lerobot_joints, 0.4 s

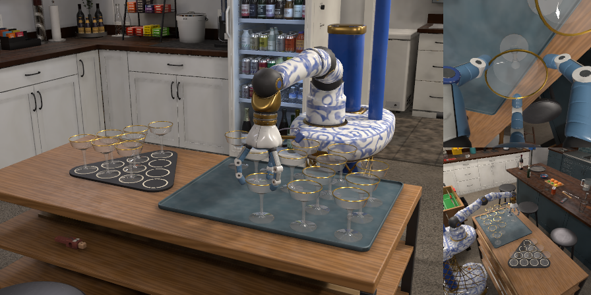R joints -18 69 -49 37 45 81 -9, 718 46 114, 7 -2 -100, 100 0 7, 79, tips 0 -46 147, 42 24 147, -42 24 147. Torso joints 589. Base. Camera 1927 588 633, -84 -46 -31, -47 88 -2
{"j1.pos": -18.4, "j2.pos": 69.1, "j3.pos": -49.2, "j4.pos": 37.4, "j5.pos": 44.9, "j6.pos": 80.7, "j7.pos": -8.9, "grip.pos": 56, "thumb_x.pos": 0.0, "thumb_y.pos": -46.3, "thumb_z.pos": 146.6, "index_x.pos": 41.6, "index_y.pos": 24.0, "index_z.pos": 146.7, "middle_x.pos": -41.8, "middle_y.pos": 24.1, "middle_z.pos": 146.9, "t1.pos": 589.2, "forward.pos": 0.0, "left.pos": 0.0, "turn_left.pos": 0.0}

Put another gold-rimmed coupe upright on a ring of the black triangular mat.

{"j1.pos": -18.2, "j2.pos": 68.4, "j3.pos": -49.2, "j4.pos": 36.9, "j5.pos": 44.6, "j6.pos": 81.6, "j7.pos": -8.7, "grip.pos": 43, "thumb_x.pos": 0.0, "thumb_y.pos": -35.4, "thumb_z.pos": 144.7, "index_x.pos": 26.3, "index_y.pos": 15.9, "index_z.pos": 143.7, "middle_x.pos": -26.6, "middle_y.pos": 15.0, "middle_z.pos": 143.9, "t1.pos": 589.3, "forward.pos": 0.0, "left.pos": 0.1, "turn_left.pos": 0.0}
